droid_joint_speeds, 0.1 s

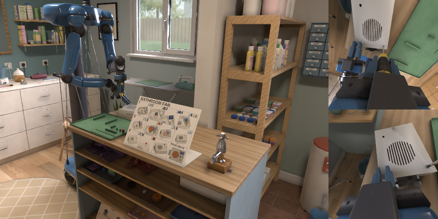R joints -40 -23 108 -40 -52 59, 405 -93 74, 75 -4 -66, -5 -100 0, 14. L joints -53 32 78 0 -110 46, 399 -214 202, 0 0 -100, -12 -99 0, 33. Torso joints 833. Base. Camera 1185 -1917 639, -24 92 -30, 97 26 2

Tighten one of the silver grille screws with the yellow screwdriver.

[0.00, 0.00, 0.00, 0.00, 0.00, 0.00, 0.85, 0.01, 0.01, -0.01, 0.00, -0.01, 2.06, 1.00, 0.000, 0.000, 0.000, 0.00]
